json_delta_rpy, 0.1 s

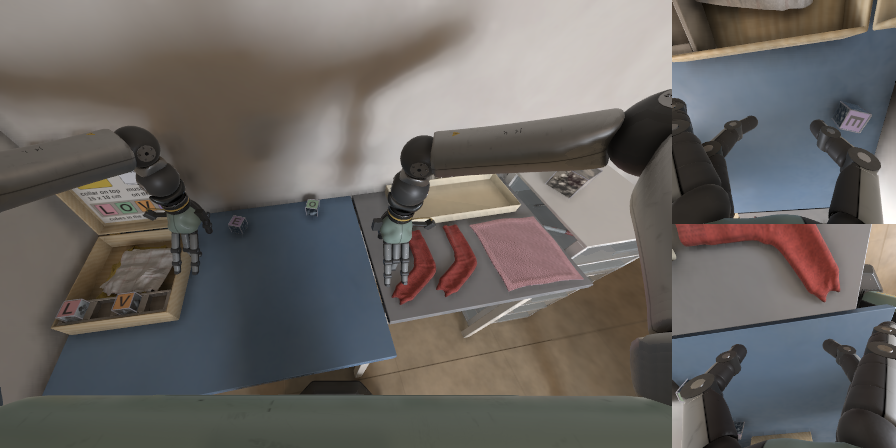R 499 -136 947, -3 6 -100, -99 -11 3, 90, tips 0 -54 145, 23 99 132, 0 53 146, -23 103 129. L 532 381 944, -1 0 -100, 100 -6 -1, 61, tips 0 40 145, 23 -102 129, 0 -39 146, -23 -101 130. Base. Head 0 52. Camera 131 2 1542, 61 0 -79, 0 -100 0

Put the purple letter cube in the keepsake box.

{"left": {"position": {"x": 13.4, "y": -5.8, "z": -1.6}, "rotation": {"roll": 0.0, "pitch": -0.1, "yaw": -0.6}, "grip": 0.49}}
